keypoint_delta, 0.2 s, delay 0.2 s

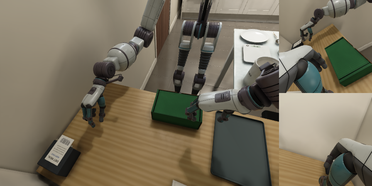R -275 557 280, -3 82 -57, -46 -52 -72, 15, tips 22 33 153, 23 82 155, 9 54 93. L 193 488 238, 5 100 -2, 96 -6 -28, 70, tips 21 -13 153, 30 -103 155, 6 -103 154. Base. Camera 1500, -10 79 60, 99 13 0

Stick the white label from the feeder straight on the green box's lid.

R462522513446481478450477493t500500500i500500500m501500500 L500500500504500498496500501t500500500i500499500m500500500 B500500500
